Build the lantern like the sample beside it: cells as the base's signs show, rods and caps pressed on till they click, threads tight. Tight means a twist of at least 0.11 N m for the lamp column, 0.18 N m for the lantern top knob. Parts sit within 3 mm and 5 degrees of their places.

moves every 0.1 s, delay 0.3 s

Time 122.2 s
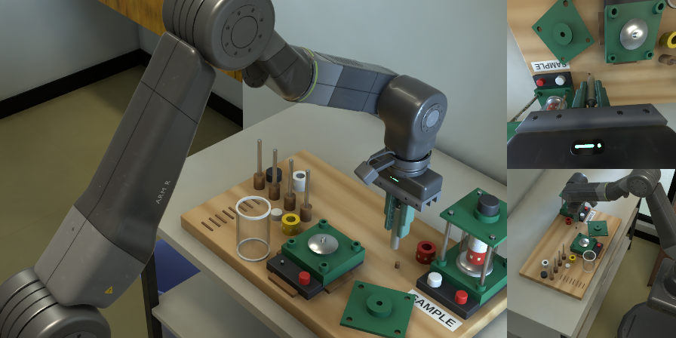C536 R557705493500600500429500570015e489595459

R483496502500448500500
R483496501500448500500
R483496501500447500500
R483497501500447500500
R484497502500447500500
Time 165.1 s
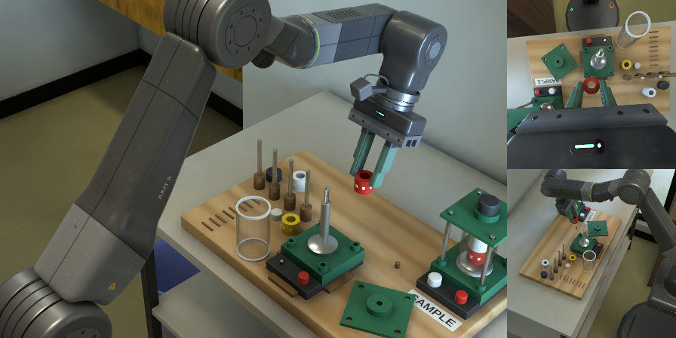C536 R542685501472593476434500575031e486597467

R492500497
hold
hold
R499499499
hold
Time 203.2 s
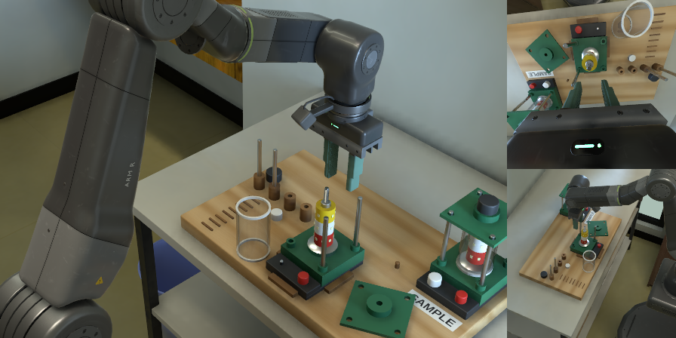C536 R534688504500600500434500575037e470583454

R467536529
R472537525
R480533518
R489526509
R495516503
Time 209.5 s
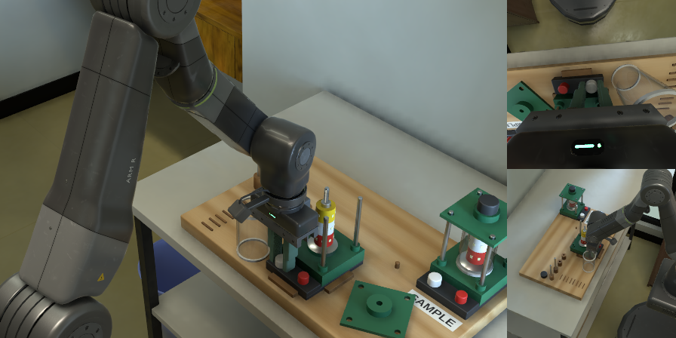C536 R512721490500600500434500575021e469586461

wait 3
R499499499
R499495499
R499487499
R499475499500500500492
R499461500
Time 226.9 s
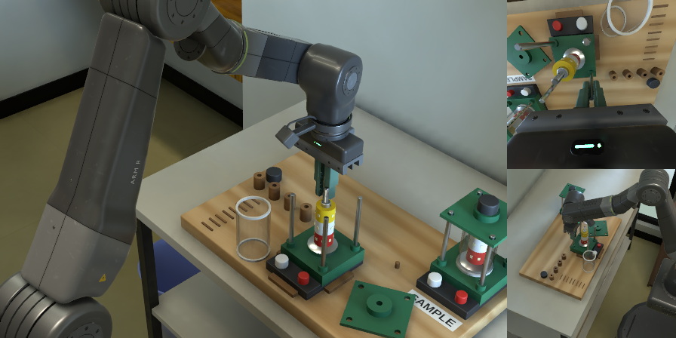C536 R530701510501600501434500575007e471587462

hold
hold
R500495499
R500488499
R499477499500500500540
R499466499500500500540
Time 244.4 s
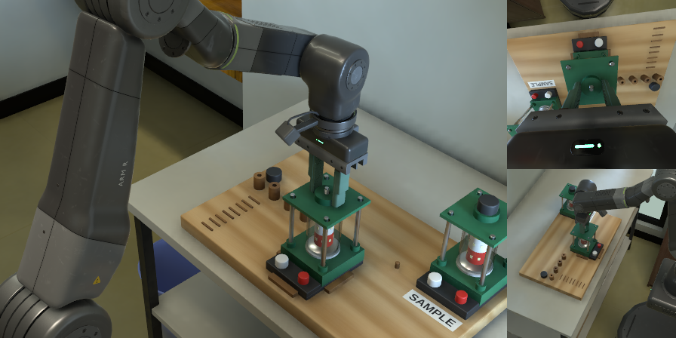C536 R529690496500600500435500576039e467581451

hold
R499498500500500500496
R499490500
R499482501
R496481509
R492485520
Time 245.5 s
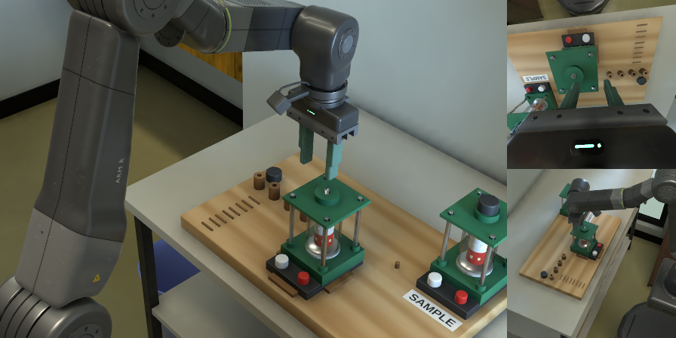C536 R525684508500600499435500576046e464581453

R481524554
R482528551
R484532546
R487536538
R490538529
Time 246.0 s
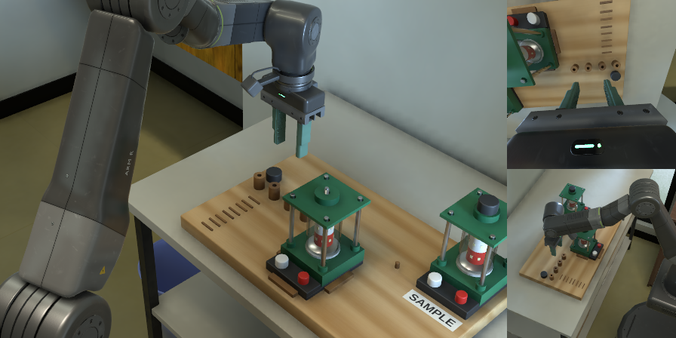C536 R516696538500600499435501576046e465591473

R494533517
R498523507
R500511500
R500503498501500499500
hold
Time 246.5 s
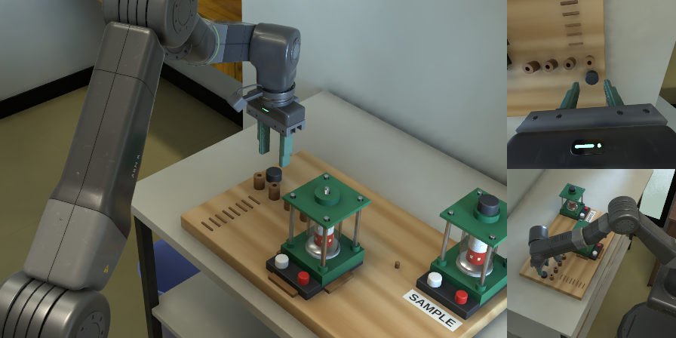C536 R510715555499600499435500576046e466605490

hold
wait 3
R501498499
hold
hold
hold
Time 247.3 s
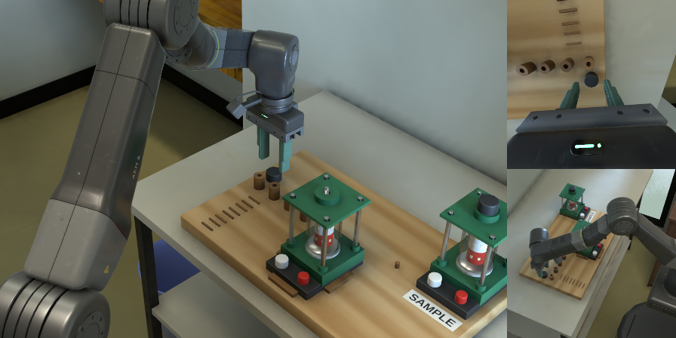C536 R510717555500600500435500576046e466606492

R500507498
R500514498
R500517499
R500514499
R499508499
hold
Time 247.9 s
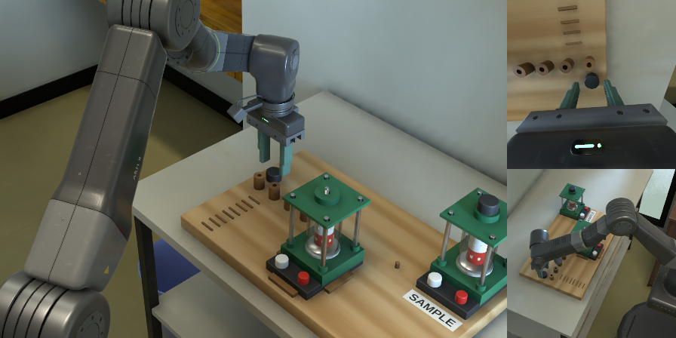C536 R511720555500600500435500576046e467608493

hold
R500499499500500500478
hold
hold
hold
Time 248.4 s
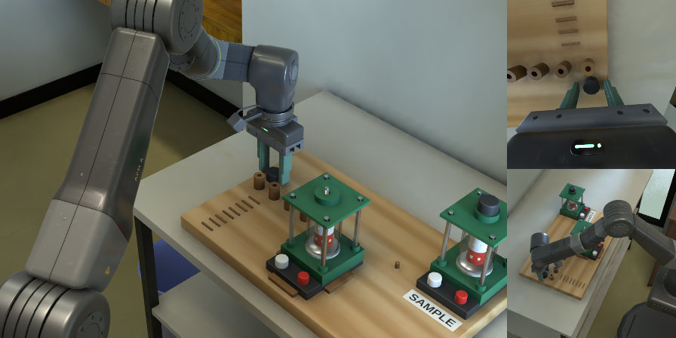C536 R510724555500600500435500576046e467609494

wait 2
R500491498500497500490
R501482497500493500500
R502473492501484500500
R504468486501474501500
R506467479500466501500
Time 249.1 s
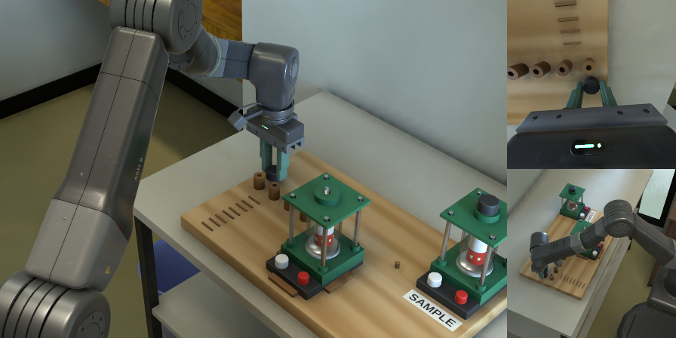C536 R510722555500600500432501574031e467609494

R508469475499462500500
R508472473499459499500
R509476472500457500500
R509479471500457500500
R509480471500457500500
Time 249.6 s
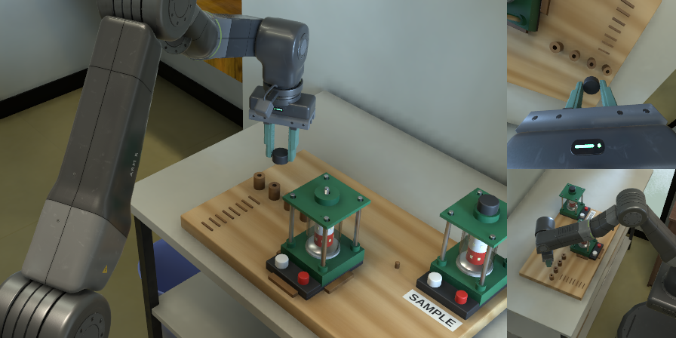C536 R513705546500600500403500525031e466599484

R509482471500456500500
R509483470500455500500
R510483470500455500500
R509484469500456500500
R509485469500457500500
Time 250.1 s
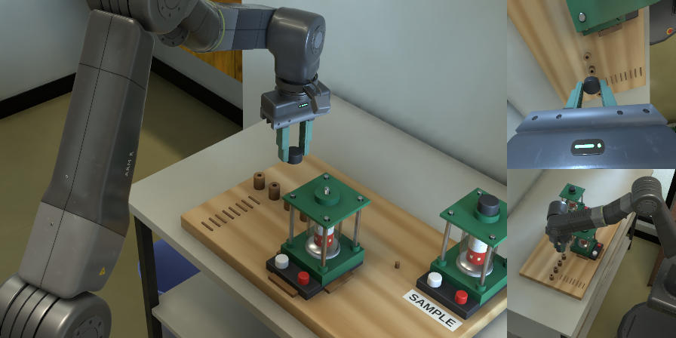C536 R518695530500600500416500445031e466590471

R510484468500457499500
R511484467500457499500
R511484466499459500500
R510485465499463500500
R510487467500468500500
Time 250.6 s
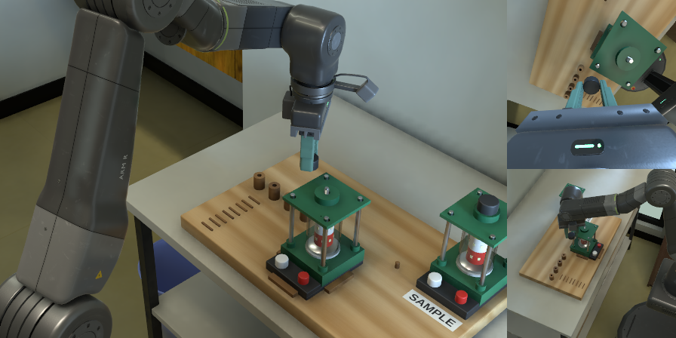C536 R524686513500600500483500401031e465583459

R507493474500477500500
R505499483500486500500
R502501491500493500500
hold
hold
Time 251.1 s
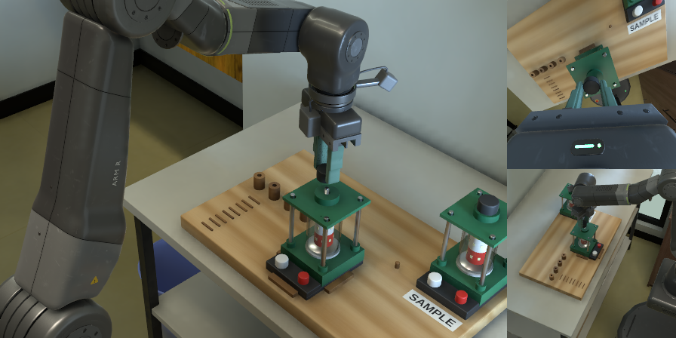C536 R529681497500600500540500408031e463579448

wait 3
R499500500
hold
hold
R499499499
hold
hold
R498501499
R498504499
R499506499
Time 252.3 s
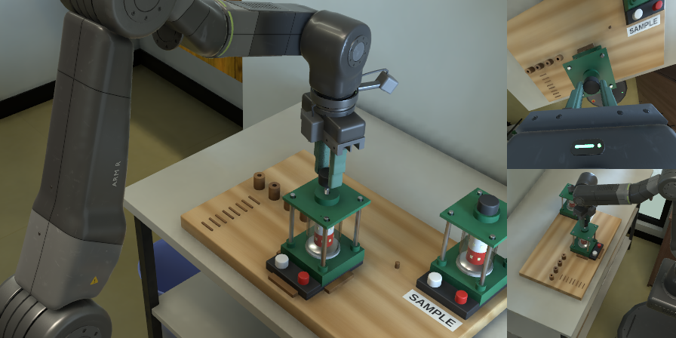C536 R529681496500600500543500410031e463579448

R500506500
R499507500
R499507499
R499505499
hold
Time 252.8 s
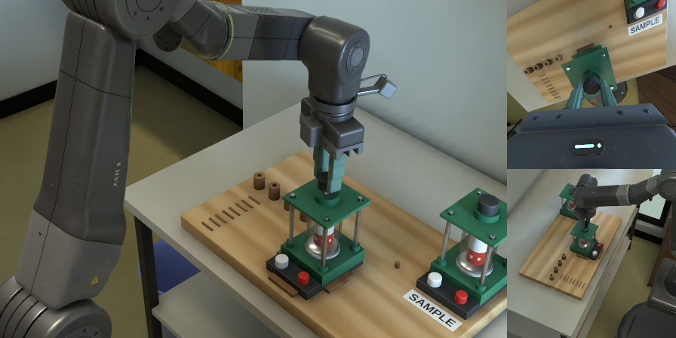C536 R529683496500600500543500410031e464579448

hold
hold
R499501499500524500500
R499501499500548500500
R499501499500556500500
R499501499500557500500
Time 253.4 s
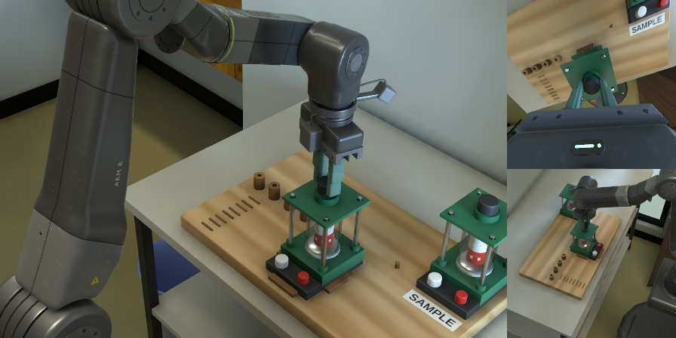C536 R529685496500600500543500410031e465579449

R499500499499558500500
R499500499499558500500
R499500499500557500500
R499500499500557500500
R499500499500557500500
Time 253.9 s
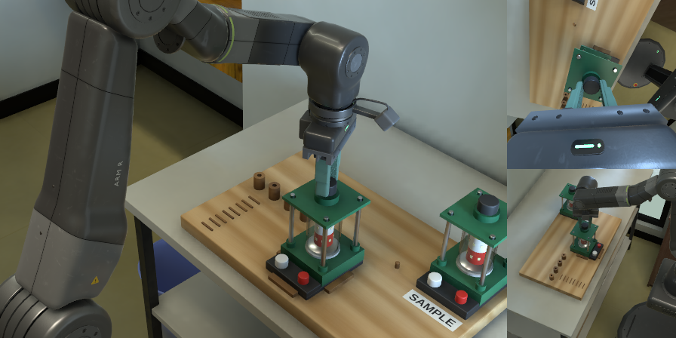C536 R529685496500600500448500415031e464579449

R499500499500557500500
R499500499500557500500
R499500499500556500500
R499500499500556500500
R499500499500557500500
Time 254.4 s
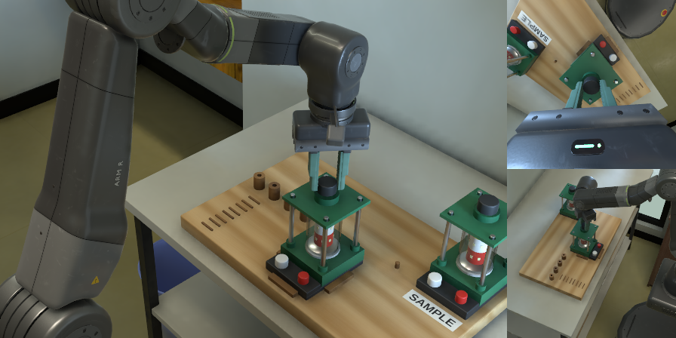C536 R529685496500600500400500505031e464579449

R499500499500557500500
R499499499500557500500
R499499499500557500500
R499499499500557500500
R499499499500557500500
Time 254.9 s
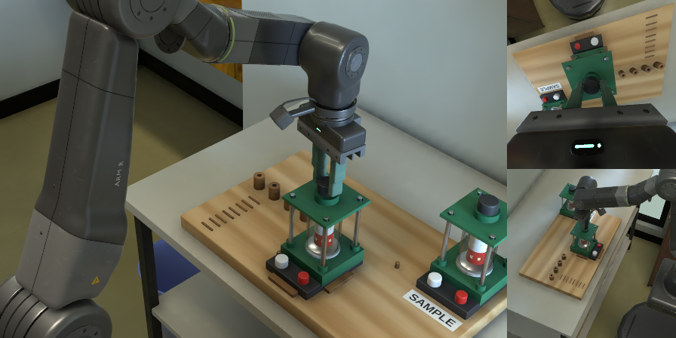C536 R529685496500600500457500590031e465580449

R499499499500557500500
R499499499500556500500
R499499499500556500500
R499499499500557500500
R499499499500557500500
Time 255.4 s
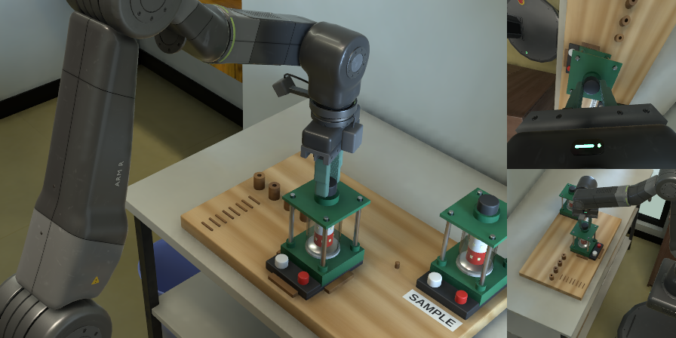C536 R529686496500600500559500581031e465580449

R499499500500557500500
R499499500500553500500
R499498500500533500500
hold
hold
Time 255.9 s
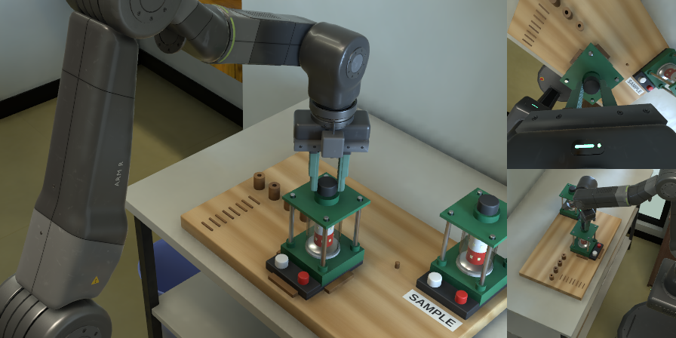C536 R529686496500600500599500487031e465580449

R499498499500500500500
hold
R499498499500500500510
R499498499500500500509
hold
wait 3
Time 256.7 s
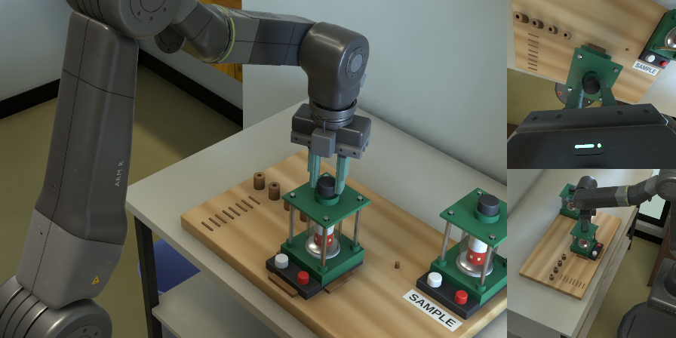C536 R529686496500600500591500459031e465579449

R500500499500496500500
R500500499500476500500
R499500500500455500500
R499500500500445500500
R499499499500443500500
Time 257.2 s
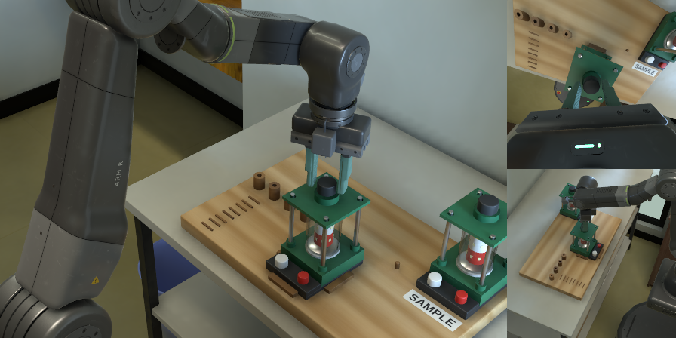C536 R529685496500600500594500466040e465579449

R499499499501442500500
R499499499501442500500
R500500499500443500500
R500500499500443500500
R499499499500442500500
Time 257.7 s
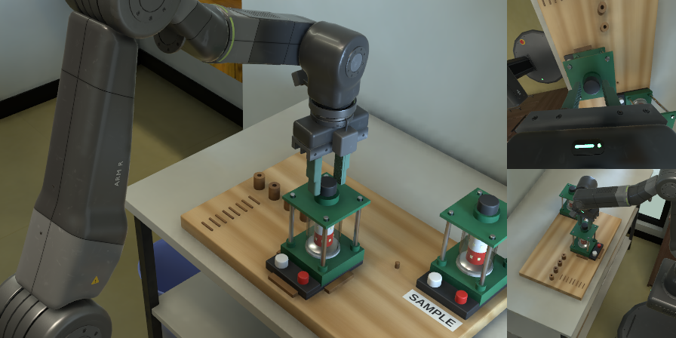C536 R529685496500600500577500564040e464579449

R499499499500442500500
R499499499500443500500
R499499500500443500500
R499499499500443500500
R499500499500442500500
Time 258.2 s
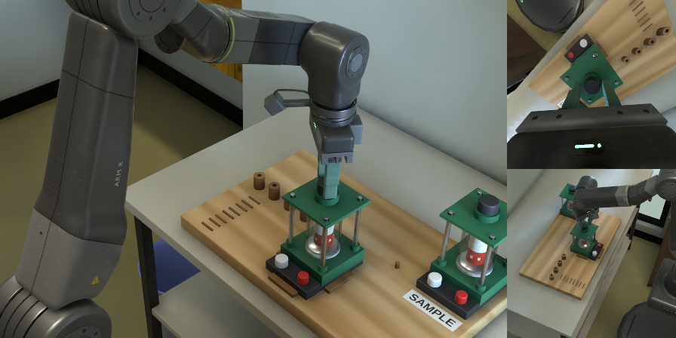C536 R529685496500600500479500598040e465579449

R500500499500442500500
R500499500500443500500
R499499499500443500500
R499499499500442500500
R499499499501442500500
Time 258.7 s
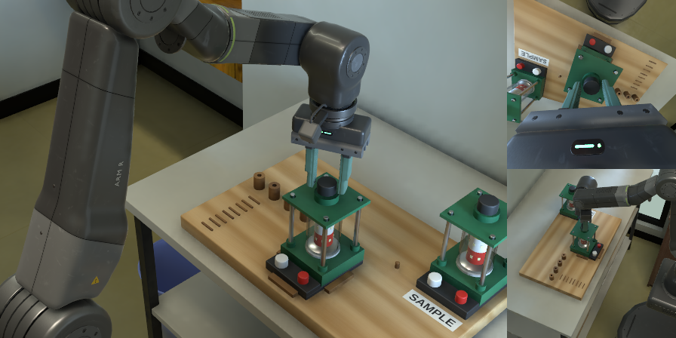C536 R529685496500600500404500527040e465580449

R499499499501443500500
R499500499500443500500
R499500500500443500500
R500499500500443500500
R500499499500442500500
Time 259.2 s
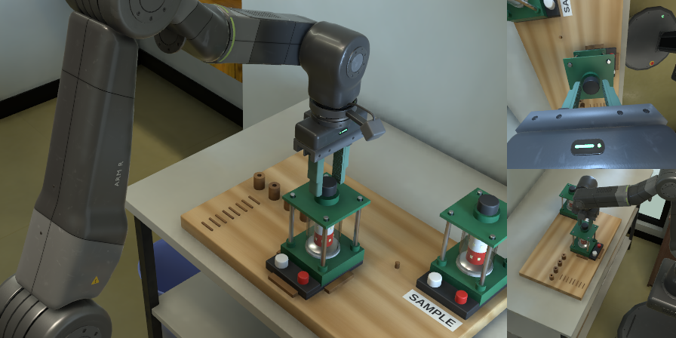C536 R529685496500600500431500428040e465579449

R499499499501442500500
R499499499501447500484
R499499499500467499500
R499500499500488500500
hold
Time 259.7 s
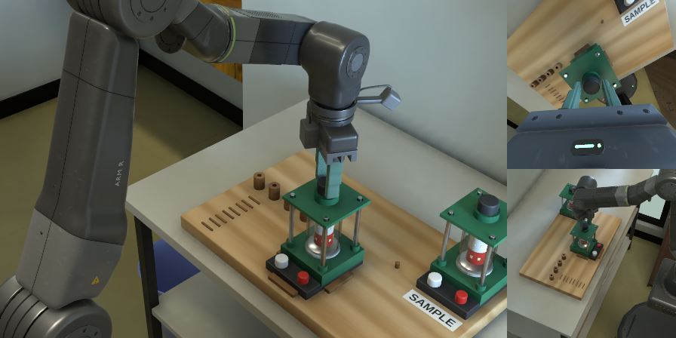C536 R529685496500600500532500405040e465580449

R499500499500504500500
R499500499500524500500
R499500499500546500500
R499500499500556500490
R499500499500557500500
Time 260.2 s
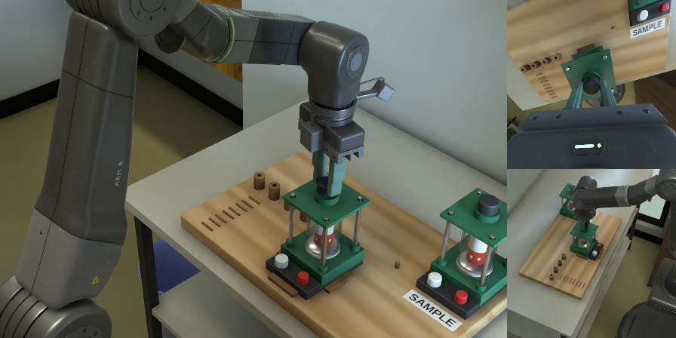C536 R529685496500600500544500410031e465579449

R499500499500558500500
R499500499500558500500
R499500499500557500500
R499500499500557500500
R499500499500558500500
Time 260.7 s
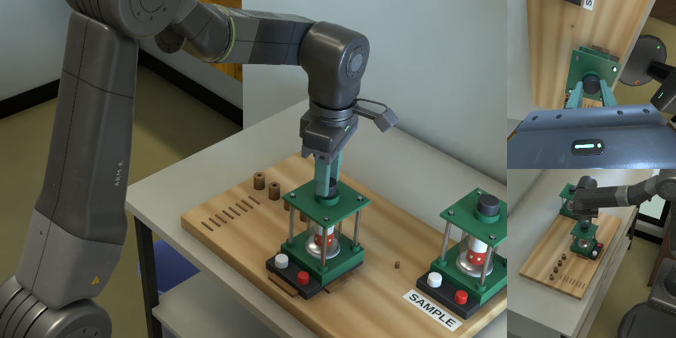C536 R529685496500600500444500417031e465579449

R499500499500558500500
R499500499500557500500
R499500499500557500500
R499500499500558500500
R499500499500558500500
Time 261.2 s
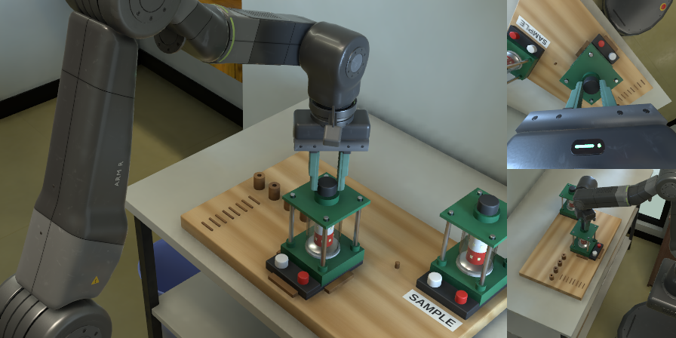C536 R529685496500600500401500511031e465579449

R499500499500557500500
R499500499500557500500
R499500499500558501500
R499500499500558501500
R499500499500557500500
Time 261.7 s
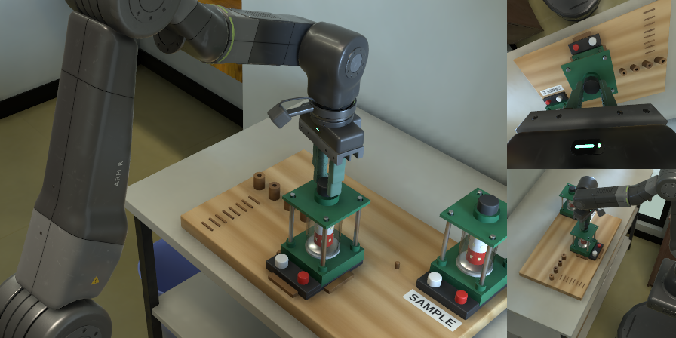C536 R529685496500600500464500593031e464579449

R499500499500557500500
R499500499500558500500
R499500499500558500500
R499500499500557500500
R499500499500557500500
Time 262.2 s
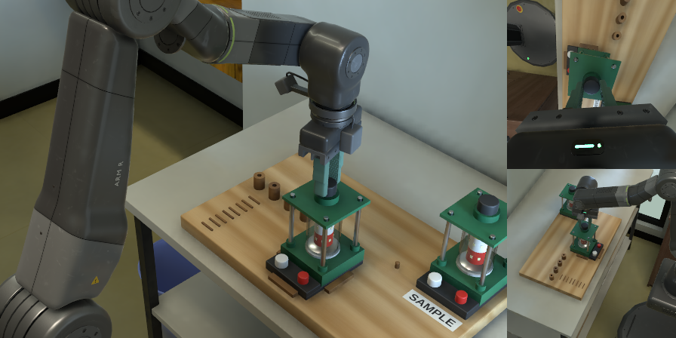C536 R529686496500600500566500575031e465579449

R499500499500558500500
R499500499500554500500
R499500499500533500500
R499500499500512500500
hold
